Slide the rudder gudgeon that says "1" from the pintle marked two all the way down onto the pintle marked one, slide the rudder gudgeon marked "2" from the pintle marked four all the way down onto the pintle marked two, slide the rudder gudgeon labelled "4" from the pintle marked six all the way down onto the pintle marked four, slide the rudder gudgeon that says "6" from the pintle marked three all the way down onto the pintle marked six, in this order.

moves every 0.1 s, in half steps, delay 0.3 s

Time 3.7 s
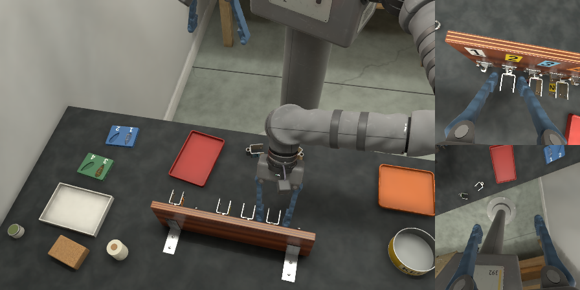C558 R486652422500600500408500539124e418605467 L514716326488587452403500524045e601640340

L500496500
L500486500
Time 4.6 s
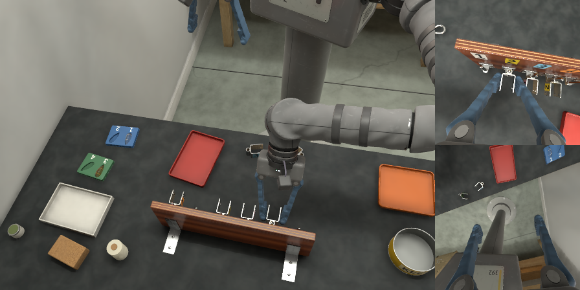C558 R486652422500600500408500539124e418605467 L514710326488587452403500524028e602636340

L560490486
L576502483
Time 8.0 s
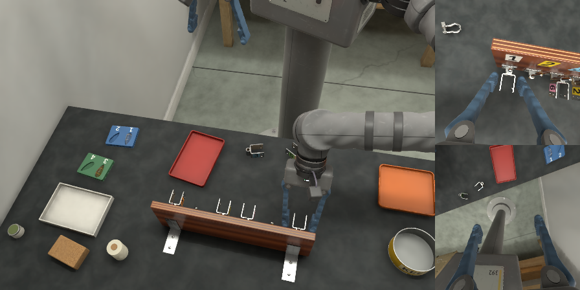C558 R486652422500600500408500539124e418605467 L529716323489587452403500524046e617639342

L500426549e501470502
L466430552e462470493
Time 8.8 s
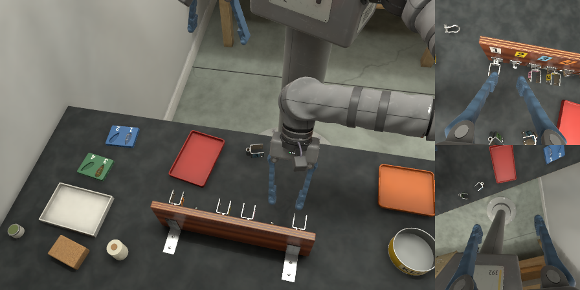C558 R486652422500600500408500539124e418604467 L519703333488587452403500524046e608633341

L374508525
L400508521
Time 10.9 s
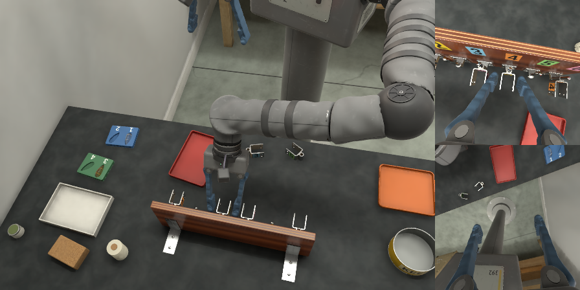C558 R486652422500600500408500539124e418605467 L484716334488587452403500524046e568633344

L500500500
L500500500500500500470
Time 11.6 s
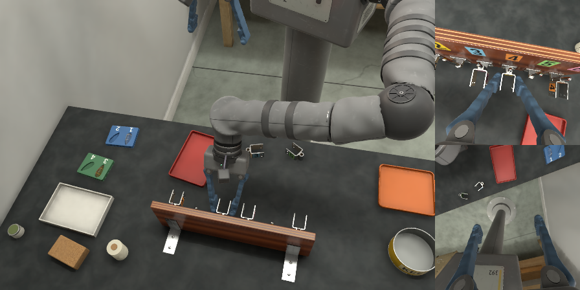C558 R486652422500600500408500539124e418605467 L484716334488587452403500524028e568633344

L500432500
L500428500
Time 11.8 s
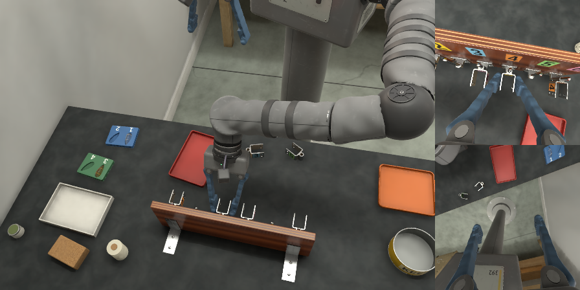C558 R486652422500600500408500539124e418605467 L484715334488587452403500524028e568633344

L502434499
L520452494
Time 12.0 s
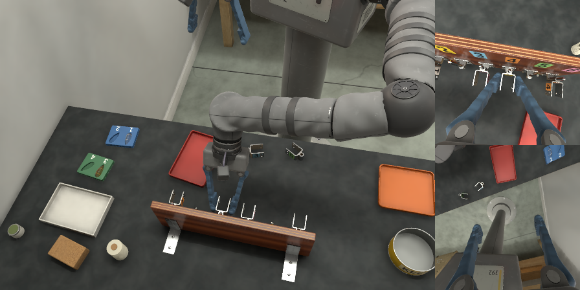C558 R486652422500600500408500539124e418605467 L484711334488587452403500524028e569631344

L543470489
L576486483
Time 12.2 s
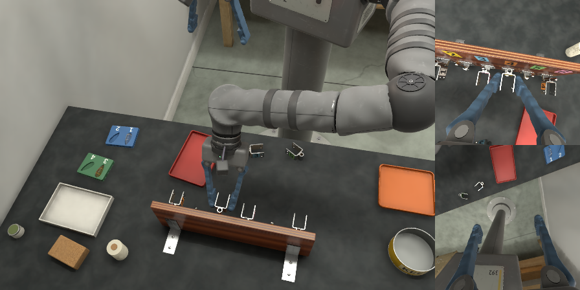C558 R486652422500600500408500539124e418605467 L484705334488587452403500524028e569627344

L604494474
L624504472
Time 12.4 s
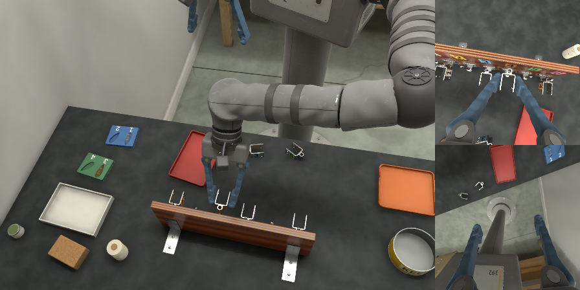C558 R486652422500600500408500539124e418605467 L485701333488587452403500524028e570624344

L630512470502500499500e631508486
L610518476
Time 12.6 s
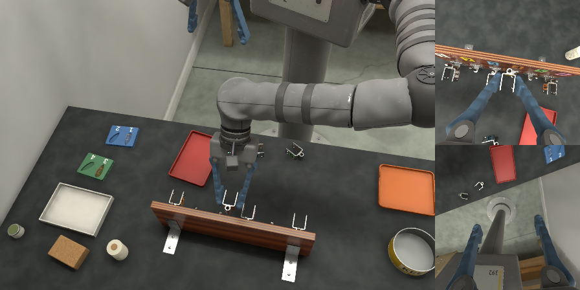C558 R486652422500600500408500539124e418605467 L491700332488587452403500524028e575623343

L583518481
L547514489
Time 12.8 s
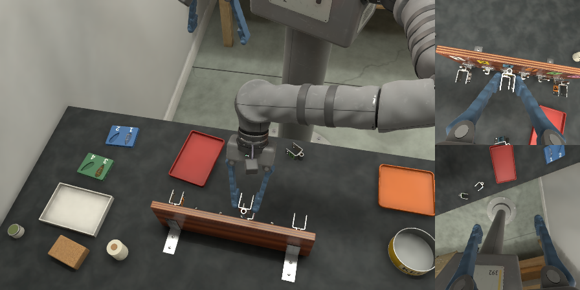C558 R486652422500600500408500539124e418605467 L501700329488587452403500524028e584622341

hold
hold
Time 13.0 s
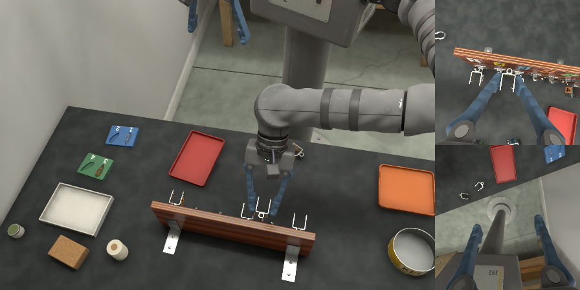C558 R486652422500600500408500539124e418605467 L510702327488587452403500524028e595623341

hold
hold
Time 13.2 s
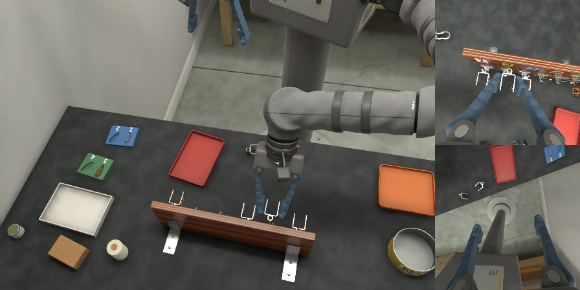C558 R486652422500600500408500539124e418605467 L513703326488587452403500524028e600624340

L502506499
L502512499
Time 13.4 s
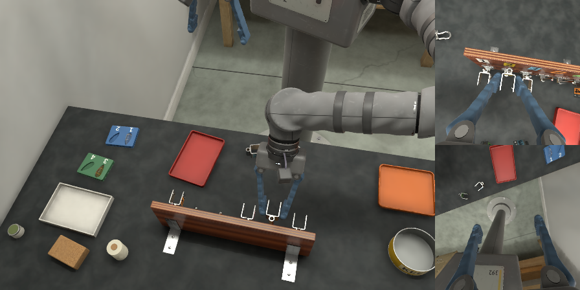C558 R486652422500600500408500539124e418605467 L514703326488587452403500524028e600624340

L502518499
L502520499
L500528500
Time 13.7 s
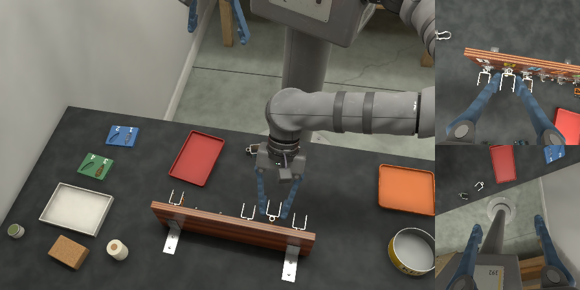C558 R486652422500600500408500539124e418605467 L514703326488587452403500524028e600624340

L502534499
L502542499
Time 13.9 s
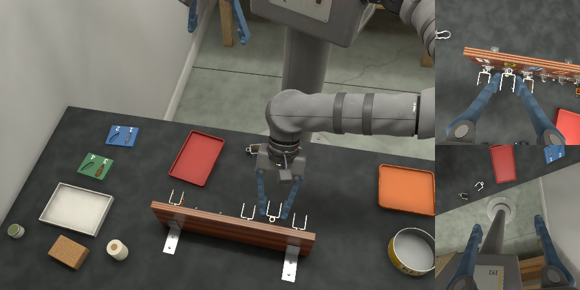C558 R486652422500600500408500539124e418605467 L514705326488587452403500524028e600625340

L502542499
L502540499
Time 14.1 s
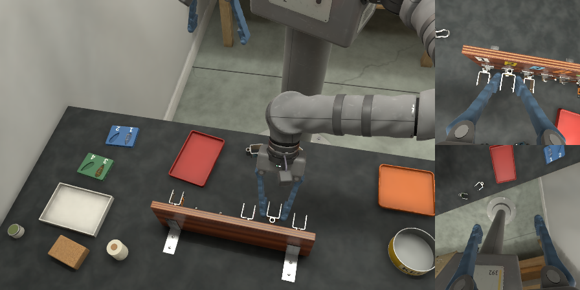C558 R486652422500600500408500539124e418605467 L514706326488587452403500524028e600626340

L500536500
L499528498
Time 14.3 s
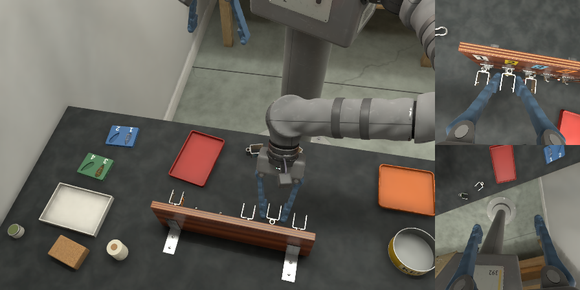C558 R486652422500600500408500539124e418605467 L514709326488587452403500524028e600628340

L499522498
hold
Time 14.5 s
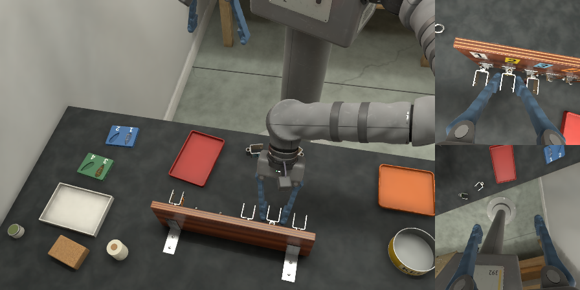C558 R486652422500600500408500539124e418605467 L514713326488587452403500524028e599629340

hold
L502506499
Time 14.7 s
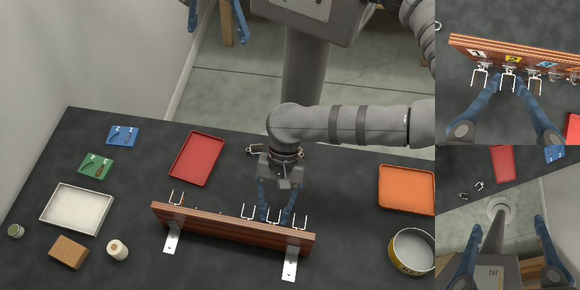C558 R486652422500600500408500539124e418605467 L514715326488587452403500524028e599631340

hold
hold
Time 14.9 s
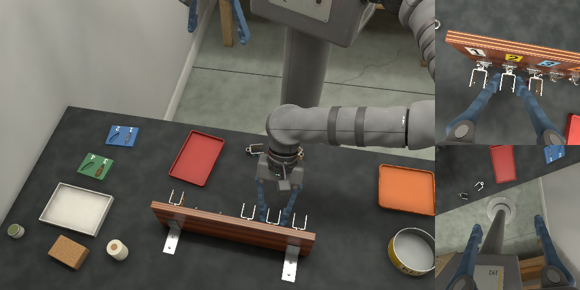C558 R486652422500600500408500539124e418605467 L514716326488587452403500524028e599631340

L502506499502500499517
L502504499
L502502499
L502500499
L499496498
L499490503
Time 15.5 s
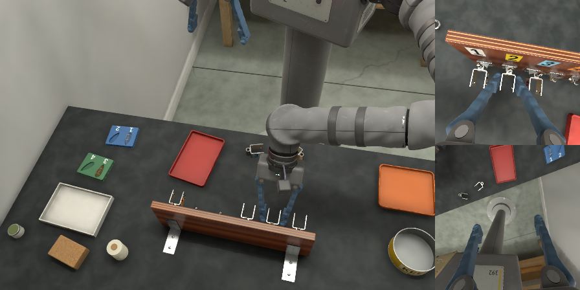C558 R486652422500600500408500539124e418605467 L514716326488587452403500524028e599631340

L502482511
L504470521
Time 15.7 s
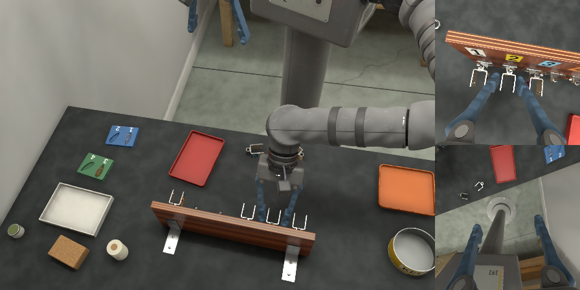C558 R486652422500600500408500539124e418605467 L514716326488587452403500524045e599631340

L505442537
L495420553
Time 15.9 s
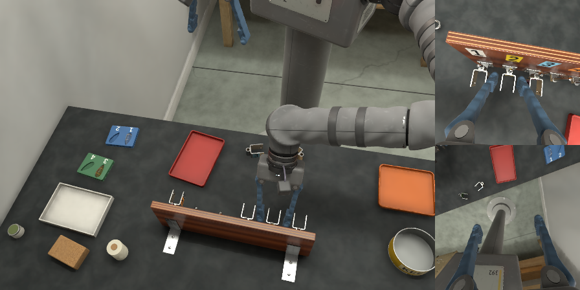C558 R486652422500600500408500539124e418605467 L514716326489587452403500524046e599631340

L459428554
L416452551
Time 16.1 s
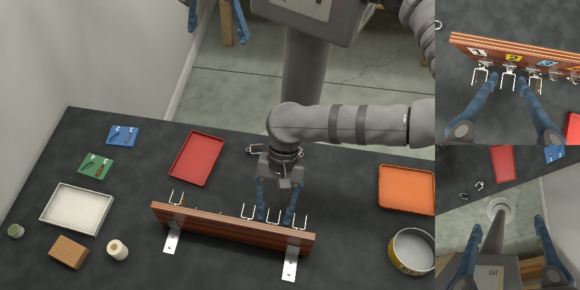C558 R486652422500600500408500539124e418605467 L515714327489587452403500524046e599630340

L380480542
L363496537500500500500e355506518
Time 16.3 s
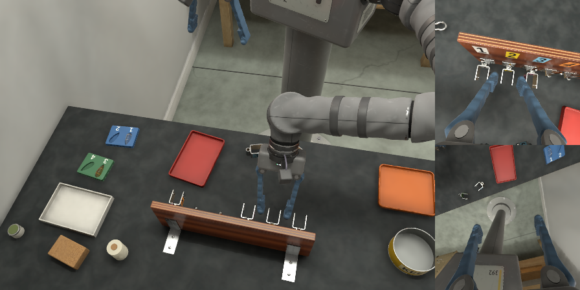C558 R486652422500600500408500539124e418605467 L515708331488587452403500524046e599627340

L354504535498500501500e353516526
L350508533
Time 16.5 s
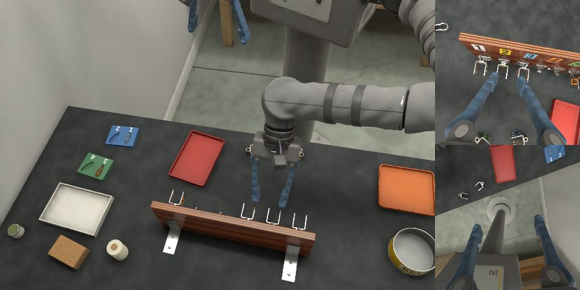C558 R486652422500600500408500539124e418605467 L510703335488587452403500524046e594623341

L350508533
L352508532
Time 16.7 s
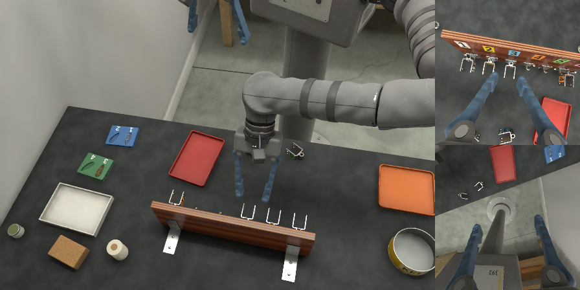C558 R486652422500600500408500539124e418604467 L500703338489587452403500524046e583623342

L358508530
L366506528
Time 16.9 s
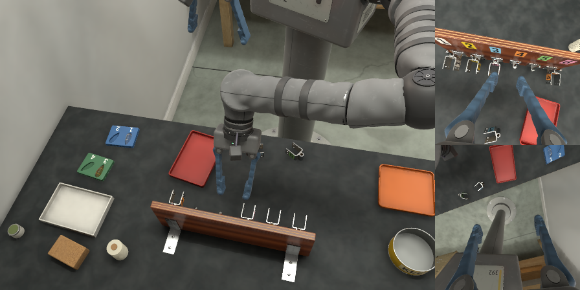C558 R486652422500600500408500539124e418604467 L488703340489587452403500523046e571624344

L392506523
L419504518
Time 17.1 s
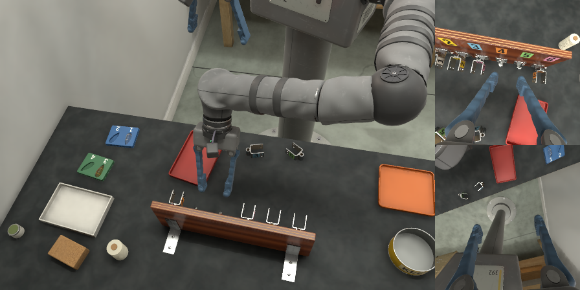C558 R486652422500600500408500539124e418604467 L477704343489587452403501523046e560626348

L451502509e461516525
hold
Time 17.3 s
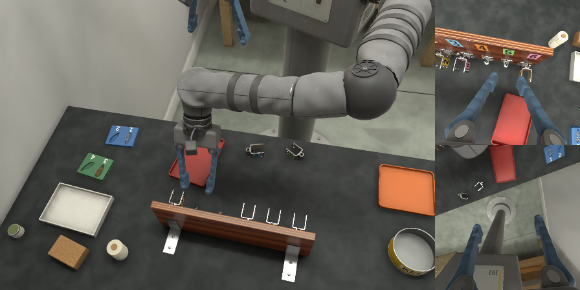C558 R486652422500600500408500539124e418604467 L466705345489587452403501523046e550627352

hold
hold
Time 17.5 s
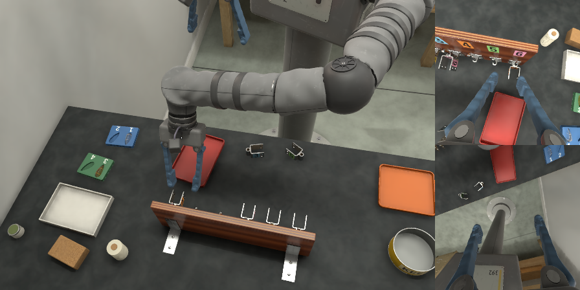C558 R486652422500600500408500539124e418604467 L459705347489587452403501523046e544628356

hold
hold
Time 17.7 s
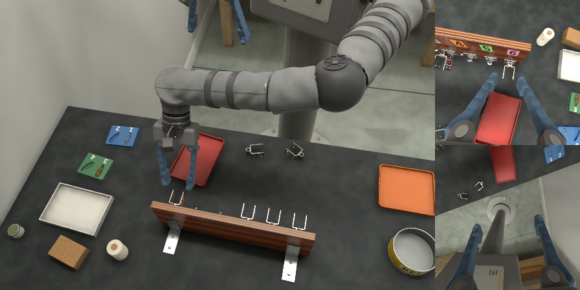C558 R486652422500600500408500539124e418604467 L456705347489587452403500523046e542629358

L497514492
L494528483
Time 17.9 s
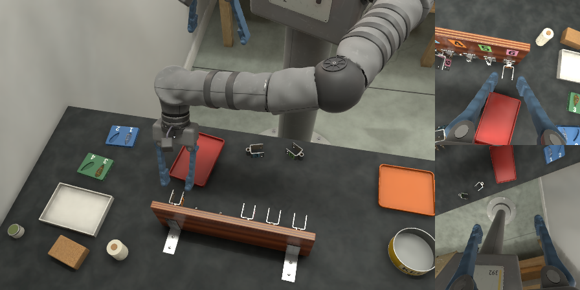C558 R486652422500600500408500539124e418605467 L455705347488587452403500524046e542630358

L492544472
L491552468
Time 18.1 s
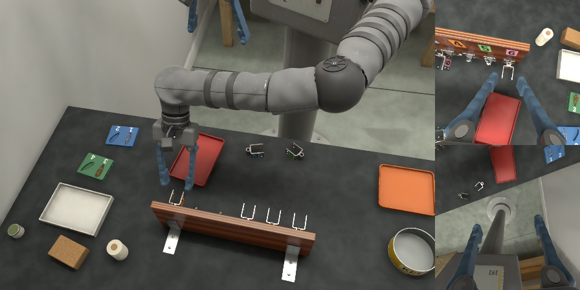C558 R486652422500600500408500539124e418605467 L455705347488587452403500524046e542630358

L492550469
L496542474
